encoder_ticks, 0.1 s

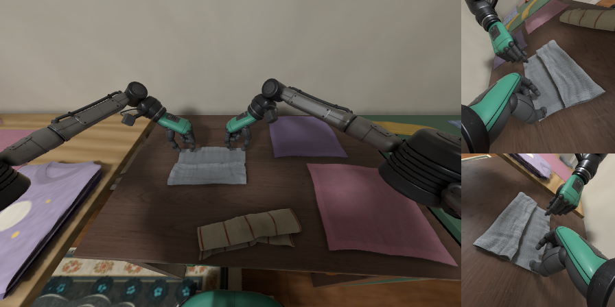R joints 92 20 -78 64 106 -70 -49, 599 -10 811, -9 0 -100, 3 100 0, 16, tips 15 25 124, 15 68 125, 6 43 74, -10 40 66, -21 39 59. L joints 87 45 -73 70 114 -77 -66, 591 178 808, -9 -1 -100, -6 100 0, 17, tips 15 -24 124, 15 -69 125, 6 -44 74, -10 -40 66, -22 -39 59. Torso joints 154. Base. Head 3 32. Camera 203 -19 1196, 69 6 -72, 5 -100 -3
3091,2277,1156,2772,3256,1253,1486,16,15,25,124,15,68,125,6,43,74,-10,40,66,-21,39,59,3033,2561,1219,2848,3342,1167,1300,17,15,-24,124,15,-69,125,6,-44,74,-10,-40,66,-22,-39,59,154,0,0,2048,2082,2411

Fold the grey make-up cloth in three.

3095,2229,1166,2664,3275,1213,1442,17,15,25,125,15,69,126,6,44,74,-10,40,66,-21,39,59,3046,2508,1217,2749,3340,1130,1283,15,15,-27,123,15,-65,124,6,-44,73,-9,-40,66,-21,-39,58,154,0,0,2048,2082,2411
